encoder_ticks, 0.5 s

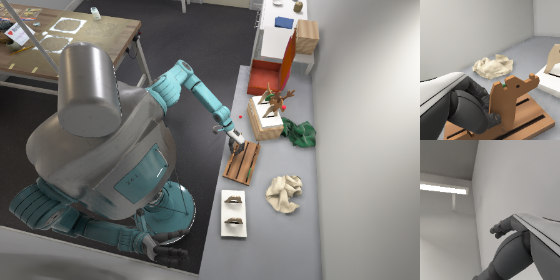R joints -16 11 -19 133 -157 -9 -156, 389 -90 428, 72 69 4, 39 -45 80, 96, tips 15 -12 123, 21 106 124, 4 106 125. L joints -47 49 17 113 54 -23 27, 294 404 107, 16 -38 -91, -96 -28 -5, 0, tips 15 -38 124, 22 -53 125, 3 -54 125. Torso joints 439. Base. Camera 472 -92 1108, -28 42 -86, 82 58 1
1871,2170,1836,3564,262,1946,269,96,15,-12,123,21,106,124,4,106,125,1510,2609,2241,3338,2659,1792,2360,0,15,-38,124,22,-53,125,3,-54,125,439,0,0,2048

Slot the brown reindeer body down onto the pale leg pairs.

1870,2170,1836,3565,262,1946,269,96,15,-12,123,21,106,124,4,106,125,1660,2546,2267,3533,2509,1484,2600,0,17,-56,117,20,-41,120,4,-46,122,439,0,0,2048
